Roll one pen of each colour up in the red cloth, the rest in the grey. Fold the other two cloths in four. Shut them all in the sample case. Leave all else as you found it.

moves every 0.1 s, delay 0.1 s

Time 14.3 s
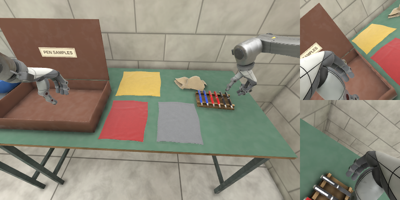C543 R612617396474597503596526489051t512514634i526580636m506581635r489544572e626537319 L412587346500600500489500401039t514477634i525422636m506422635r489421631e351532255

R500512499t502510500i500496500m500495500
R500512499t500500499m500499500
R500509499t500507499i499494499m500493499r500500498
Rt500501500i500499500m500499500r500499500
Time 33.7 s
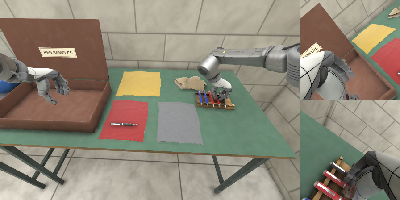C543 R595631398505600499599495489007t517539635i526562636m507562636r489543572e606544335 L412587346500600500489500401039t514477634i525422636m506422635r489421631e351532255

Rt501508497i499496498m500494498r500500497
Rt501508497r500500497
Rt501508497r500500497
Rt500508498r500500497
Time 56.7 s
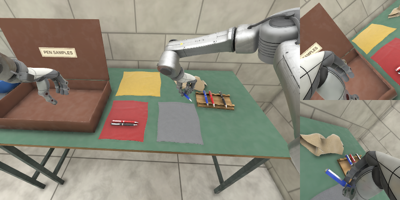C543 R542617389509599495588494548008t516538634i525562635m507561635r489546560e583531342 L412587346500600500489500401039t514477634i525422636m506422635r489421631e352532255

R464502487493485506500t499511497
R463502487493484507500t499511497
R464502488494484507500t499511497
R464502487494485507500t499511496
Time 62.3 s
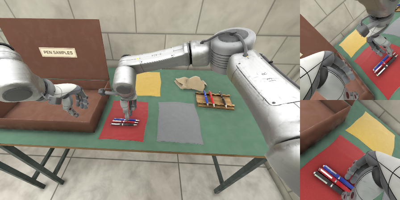C543 R473625355499595470496530595028t515529634i526573636m507573635r489543572e556542347 L432600339500600500478500402028t515472634i525427635m507428635r489426631e354537266

R513498481508495500500 L527520490500505500500
R513498481509495501500 L523523492500504500500
R513500481509495501500e503489498 L518528496501503500500
R512504481508496500500 L512531500501502500500
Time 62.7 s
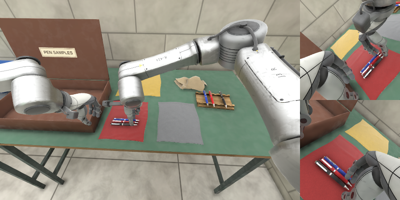C543 R478625348499598482489518598028t515529634i526573636m507573635r489543572e560537347 L442609336500600500472500404028t515472634i525427635m506427636r489426631e357543275

R510508481508495499500 L508533501
R508511482508495499500 L506534503501501499500
R508512484508495500500 L505533503501502500500
R507512486506496500500 L505529502
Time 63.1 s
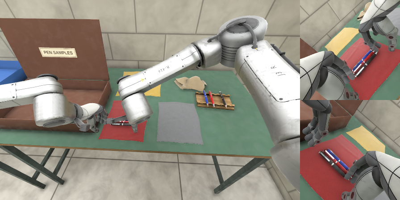C543 R482628341500600494482506598028t515529634i526573636m507573635r489543572e559536346 L445623337500600501470501405028t515472634i525427635m506427636r489426631e359552280

R505510488505496499500 L505522501501501500500
R504508491504497499500 L503517501
R502505494 L502511500
R502503497501500500500
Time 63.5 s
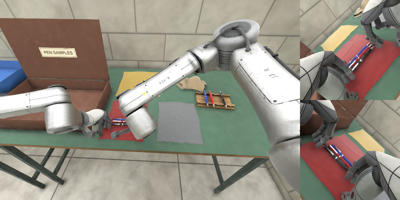C543 R484632337500600501477499597028t515529634i526573636m507573635r489543572e557538347 L447632338500600502468502405028t515472634i525427635m506427636r489426631e360559282

L501501499
hold
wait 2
R500502500 L500502500
R500503500 L501503500
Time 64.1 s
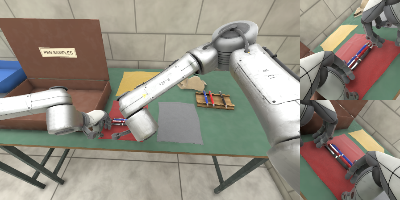C543 R484632337500600502477498597028t515529634i526573636m507573635r489543572e556538347 L447632338500600502468502405028t515472634i525427635m506427636r489426631e360560282

R501504500 L501504500
R501504500 L501504500
R501504500 L501504500
R500504500 L501504501e500499502
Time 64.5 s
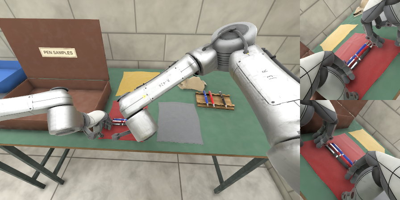C543 R484633337500600502477499597028t515529634i526573636m507573635r489543572e556539347 L447633339500600502468502405028t515472634i525427635m506427636r489426631e360561282

R500505500 L501504501
R500505500 L501504500
R501504500 L501504500
R501503499 L501504500
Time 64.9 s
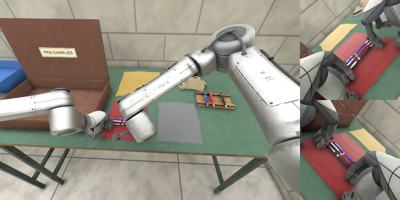C543 R484635338500600502477499597028t515529634i526573636m507573635r489543572e556541347 L447635339500600502468502405028t515472634i525427635m506427636r489426631e361561283

R501502499
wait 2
Lt500499500
hold
L501501498
hold
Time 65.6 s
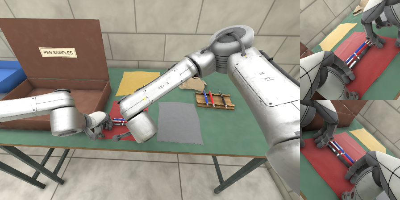C543 R484636338500600502477498597028t515529634i526573636m507573635r489543572e556541347 L447636339500600502468502405028t515471634i525427635m506427636r489426631e361562283

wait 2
R500502499
L501502499
R501502499 L501503499t500501500
R501503500 L500504499
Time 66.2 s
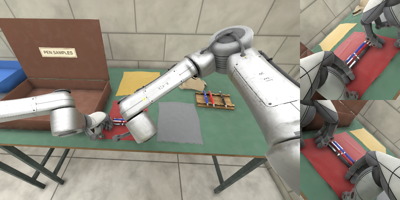C543 R484636338500600502477499597028t515529634i526573636m507573635r489543572e555541347 L447636339500600502468502405027t515471634i525427635m506427636r489426631e361562283

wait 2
Lm500500499
Rt500501500i500498500m500498500 Lt500500501i500502500m500503499r500502500
Rt501505500i500495500m500495500 L501503501t501496500i500505500m500505500r500505500
R500502502i500495500 L501503502
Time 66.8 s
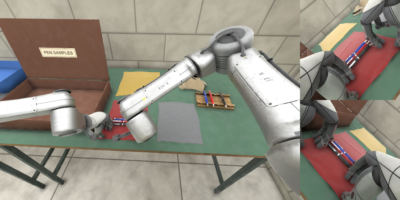C543 R484636338500600501477499597027t515529634i526572636m507572635r489543572e556542347 L447636339500600502468501405026t515471634i525428635m506429635r489427631e361562283

R500502503i500494500m500495500 L501503502t501495500i500505500m500504500r500505500
R500502503t501504500i500494500m500495500 L501503502t501495500i500505500m500505500r500505500
R500502502t501504500i500494500m500495500 L502503503i500505500m500505500r500505500
R500502502i500494500m500495500 L502503503t501494500i500505500m500505500r500505500
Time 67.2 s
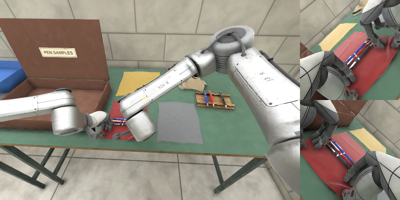C543 R484636339500600501477499597015t516534634i526565636m507565635r489543572e556541347 L448636340500600501468501405016t516468635i525435636m506435635r489434631e362562284

R500502502t501504500i500493500m500495500 L501503503i500505500m500505500r500505500
R500502503t501504500i500493499m500495500 L501503502t501494500i500505500m500505500r500505500
R500502502t501504500i499493499m500495500 L501503502t501494500i500506500m500505500r500505500
R500502502t501504500i499493499m500495500 L501503502t501494500i500506500m500505500r500505500
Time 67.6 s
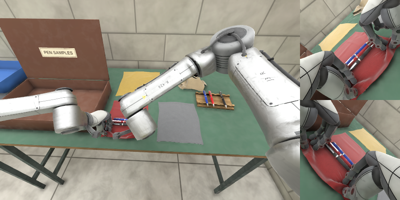C543 R484636340500600502477498597004t517538634i526558636m507559636r489543572e556541347 L448636341500600501468501405006t516463635i525441636m506441635r489440631e362562285

R500502501t501504500m500495500 L501503502t501493500i500506500m500505500r500505500
Rt501504500i500496499m500494500 Lt501493500i500506499m500505500r500505500
Rt501505500 Lt501493500m500504500r500504500
Rt500502499i499498499m500498499 Lt501490497i499506498m500503499
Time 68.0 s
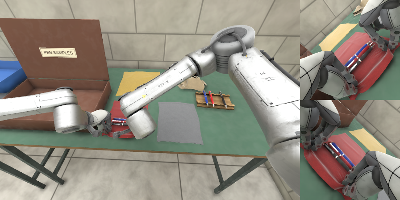C543 R484636341500600502477498597000t517540635i526554636m507553636r489543572e556541347 L448636342500600501468501405000t517459636i526446636m506446636r489447632e362562285

Rt502514495i497493497m499493496r500501498 Lt503478491i496512495m500507496
Rt503525490i496488495m498488493r500500497 Lt504467485i495517492m499511494
Rt504532486i495484493m498485491r500500497 Lt505465484i494518492m499511494
Rt504532486r500500497 Lt504466484
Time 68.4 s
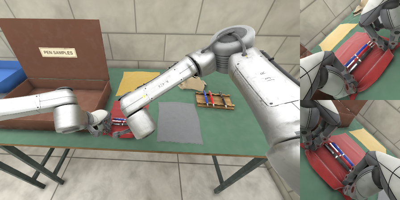C543 R484636341500600502477499597000t517541635i526553635m509552636r489543569e556541347 L448636342500600502468502405000t517457635i524447635m506446636r489448632e362562285

Rt504532486r500500497 Lt504467485
Rt504532486r500500497 Lt504468485i495514493
Rt504531486r500501497 Lt504468485
R502500500t504531486r500501497 L500501500499500500500t504468485
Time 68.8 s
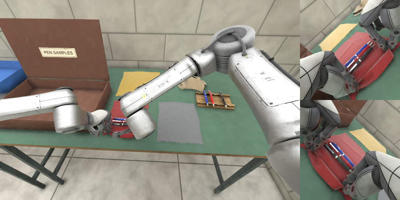C543 R484636341500600502477499597000t517541635i525553635m507552636r489543566e556541347 L448636342500600502468502405000t517456635i525449635m507446636r489448632e362562285

R503497501499499500500t504531486r500501497 L498498501498500500500t504468485
R504494502497499500500t504531486r500501497 L497495502498500500500t504468485i495517492
R504492502497500501500t504531486 L497493502497500500500t504468485
R504493502496500501500t504531486r500501498 L498493503496500501500t504468485
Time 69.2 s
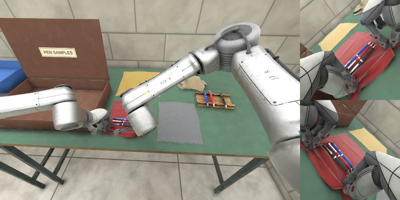C543 R485634341500600499476501597000t517541635i525553636m507552636r489545562e558540347 L447634343500600499468499405000t517455635i525449635m507446636r489448632e362561285

R503494503495500500500t504531486r500501499 L499493504495500501500t504468485
R502493505494500500500t504531486r500501499 L500493505494500501500t504468485
R502493506493500500500t504531486 L500493506493500501500t504468485
R502495504495500500500t504531486 L500495504t504468485
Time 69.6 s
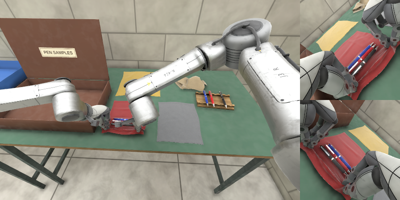C543 R485631343500600491477508597000t517541635i525554636m507552636r489546560e563537346 L447631344500600491468491406000t517455635i526449635m507446636r489448632e363558287

Rt504531486 L500498502498500500500t504468485
R501500499t504531486 Lt504468485
R501500499t504531486 Lt504468485
Rt504531486 Lt504468485
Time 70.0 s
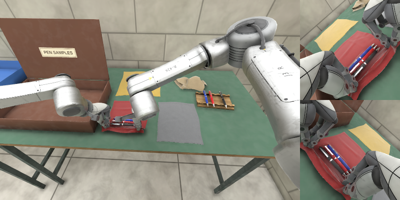C543 R485630344500599488477512597000t517541635i525554636m507552636r489546560e565536346 L447630345500599488468488406000t517455635i526449635m507446636r489448632e364557288

R502500502497500501500t504531486 L500499502497500501500t504468485
R502498507492500501500t504531486 L500497507493500501500t504468485
R503496511489500501500t504531486 L501496511490500501500t504468485i494516492
R503496512488500501500t504531486 L501496512488500501500t504468485
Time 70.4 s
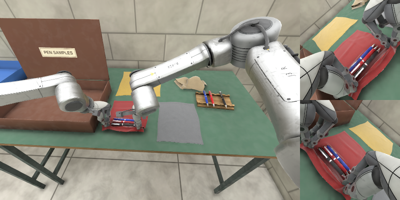C543 R485629345499598481477518595000t517541635i525554636m507552636r489546560e567536346 L447629347499598481468482407000t518455635i526449635m508446637r489448632e365556290

R502497512488500501500t504531486 L501497512488500501500t504468485
R502498513488500501500t504531486 L500499513488500501500t504469485i494516492
R502500514488500501500t504531486 L501500514489500501500t504470485
R503502515489500501500t504531486 L501501514489500501500t504470485
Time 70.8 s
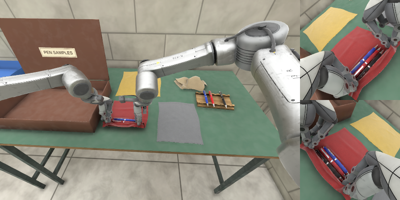C543 R485627350499593464477535591000t517542635i525554636m507552636r489546560e572538346 L447628352499593464469465412000t518454635i526447635m508445637r489448632e370556296

R503503514489500502500t504531486 L501502514489500501500t504470485
R502504514489500502500t504531486 L501504513489500501500t504470485
R502505514489500501500t504531486 L501505513490500501500t504470485
R502506513490500501500t504531486 L501506513491500501500t504470485
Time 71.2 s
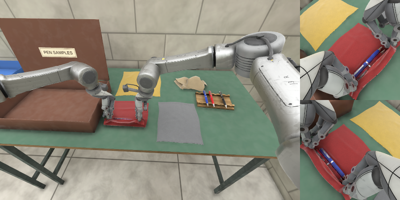C543 R485628356498586449476549584000t517542635i525554636m507552636r489546560e575544346 L448628357499586449469451419000t518453634i525447635m508445637r489448632e377559303

R503508512491500501500t504531486 L501507512491500501500t504470485
R502509511491500501500t504531486 L501508511492501502500t504470485
R502507508493500500500t504531486 L501507508494501501500t504470486m498513493
Rt504531486 Lt504470486
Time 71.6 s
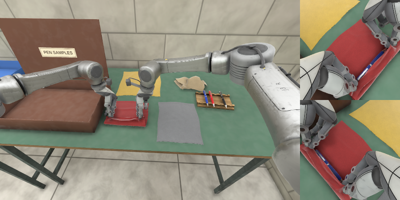C543 R486631360497578438476560577000t517542635i525554636m507552636r489546560e574551346 L448631362497578438469440426000t518453634i525447636m508445637r489448632e385562309

Rt504531486 Lt503471486
Rt504531486 Lt503471486
Rt504531486 Lt503471486i494519491
R501501500t504531486 Lt503471486
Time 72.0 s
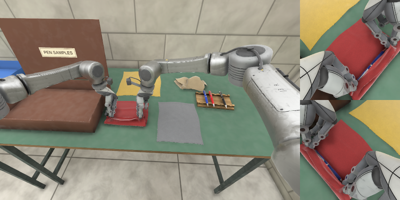C543 R486631361497578437476561576000t517542635i525554636m507552636r489546560e573553346 L448631362497578437469440427000t518453634i526446636m509445637r489448632e386563310

R501501501t504531486 L500501501t503471486
R501502503t504531486 L500501503t503471486
R501503505499500500500t504531486 L500502505499500500500t503471486i493517492
R501503505t504531486 L500502505t503471486
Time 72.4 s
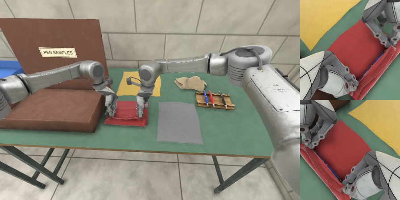C543 R486631362498578437476561576000t517542635i525554636m507552636r489546560e573553346 L448632363497578437469440427000t518453634i527447635m509445637r489448632e387563311

R501503505t504531486 L501503505499500501500t503471486
R501502505t504530486 L500503505t503471486
R501503505499500500500t504530486 L500503505t503471486
R501504504t504531486 L500503505500500500500t503471486
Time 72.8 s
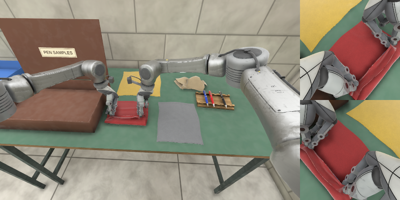C543 R486632364498577436476561575000t517542635i525554636m507552636r489546560e572554346 L448633366497577436469438428000t518453634i527448635m509444637r489448632e389564312

R501504504t504531486 L501504504t503471486
R502504504t504531486 L501504504t503471486
R502503503t504530486 L500503503t503471486
R501502501t504530486 Lt503471486
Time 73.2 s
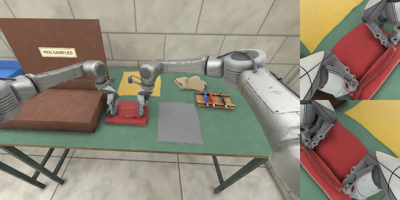C543 R486634366497576435476562575000t517542635i525554636m507552636r489546560e571556346 L448634368497576436469438428000t518453634i527448635m509444637r489448632e391565314

Rt504531486 Lt503471486
Rt504531486 Lt503471486
Rt504531486 Lt503471486
Rt504530486 Lt503471486
R500500499501500500500t503526488i497487494m499489492r500500501 L500500499501500500500t503476488i494513494m497510494r500498500
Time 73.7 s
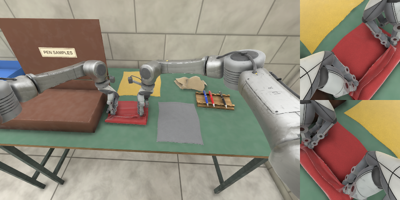C543 R486634367497576436476562575000t517542635i525554636m507552636r489546560e571556346 L448634368497576436469438428000t518453634i527448635m509444637r489448632e392565314

R500500499502500500500t501510495i500500499m500502497r500498505 L500500499502500500500t500494496i497502499m498499497r500492500
R501499498502499500500t499493499i500513499m501514499r500500507 L500500499502500500500t498512499i499488500m499491497r500480502
R501499498502499500500t498486501i499515501m503519502r500498509 L500499498502500500500t498515500i501485500m500485498r500485500
R500499499503500500500t497483502i499516500m502518502r500498507 L500498498503500500500t497516501r500493499
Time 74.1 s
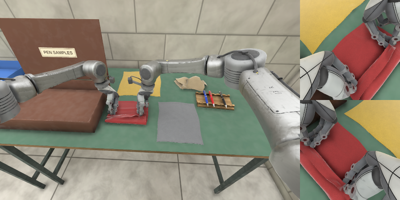C543 R486634367498578437476561576002t517542633i526561635m506560634r489545566e571556346 L448634368497578437469440426001t517458633i525441636m507439635r489435632e391565313

R500498500504500500500t498491501i499507500m501508501 L500498499504500500500t498509501i500491500m500491501r500495499
R500498500505500500500t500498500m500506501 L501498500505500499500m500494501r500496500
R501498500505500500500 L501498500505500499500m499495501
R500497500505500500500m500501500 L500497500505500500500r500499500
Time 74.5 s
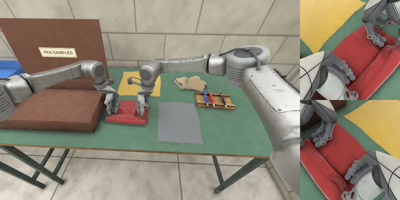C543 R486633367498582442476556579026t515529634i525572636m507572635r489543571e572553346 L448633369498582442469445423025t515470634i525429636m507428635r489429631e389564312

R500496500505500499500m500499500 L500496500505500500500m500501500
R500494500505500499500m500498500e499488500 L501494501505500499500
R500493500505500500500 L500493501504500499500
R500494501 L500494500503500500500m500501500
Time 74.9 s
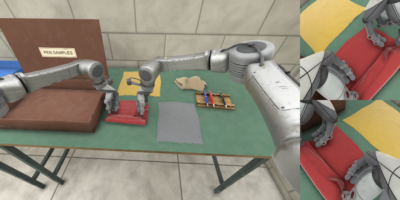C543 R486631368498586448476550583025t515530634i525572635m507572636r489543571e573550346 L448631369498586448469450419025t515470634i525429636m506428635r489428631e386562310

R501498500501500500500
hold
hold
R501500499501500500500 L500500499501500500500
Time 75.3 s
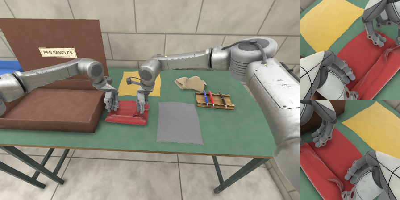C543 R486630368498587450476548584025t515530634i525572635m507571636r489543571e573548346 L448630370498587450469452418025t515470634i525429636m506429635r489428631e385561310

R501498503505500499500t500499500i500501500m500501500 L501499503505500499500t500501500i500499500m500499500r500498500
R502497508510500499500 L503497508510500499500
R502496510512500499500 L503496510512500499500
R502496510512500499500m500501500 L503496510512500499500
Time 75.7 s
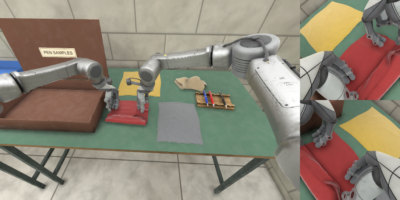C543 R487629371499591458476540588027t515529634i525572635m507572636r489543571e573545346 L449630372498591458468460414027t515471634i525428636m506428635r489427631e384561309

R502496511513500499500 L503497511512500499500
R502498511513500499500 L503498511513500499500
R503501511512500499500 L504501512513500499500
R503503511512500499500 L504503514512500499500
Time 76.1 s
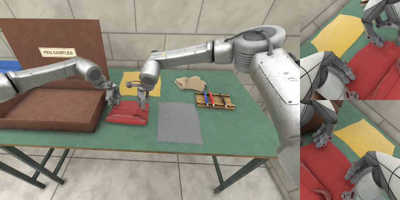C543 R487628377499597475476524594027t515529634i525573636m507573636r489543571e573540346 L450628378499597475468476408027t515471634i525428636m506428635r489426631e382560307

R503505511512500499500 L504505514512500499500e500500500
R502506512513500499500 L503506514513500499500e500501500
R502506512513500499500 L503505514513500499500
R502506511512500499500 L503506513512500499500
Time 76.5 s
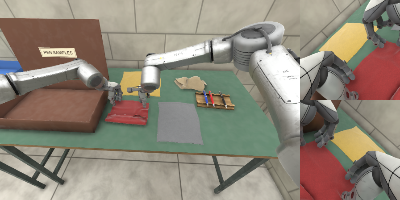C543 R488630383500600493477507597027t515529634i525573636m507573636r489543571e571539346 L451631386500600493468493406027t515471634i525428636m506428635r489426631e381560307

R502507506 L503507508
R501508501503500500500 L501509503503500500500
R501508500 L500509500
R501508499 L500508498
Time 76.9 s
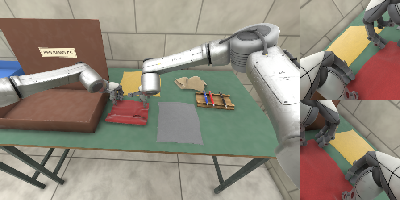C543 R489633386500600502477498597027t515529634i525573636m507573636r489543571e570540346 L452634389500600502468502405027t515471634i525428636m506428635r489426631e382562307

R500507499 L500506498
R500506499 L501505499
R500504499 L501504499
R501503499 L501503499
